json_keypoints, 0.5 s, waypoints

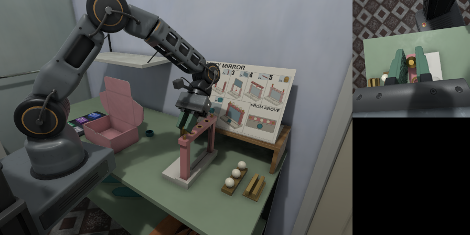R 260 -330 232, -68 14 -72, 21 98 0, 17. Base. Camera -261 -525 523, 83 36 -42, 39 -92 -1
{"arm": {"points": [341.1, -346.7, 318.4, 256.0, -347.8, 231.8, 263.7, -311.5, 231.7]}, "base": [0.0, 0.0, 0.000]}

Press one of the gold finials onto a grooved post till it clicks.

{"arm": {"points": [341.1, -346.9, 304.9, 257.8, -339.6, 218.3, 261.9, -320.0, 218.2]}}
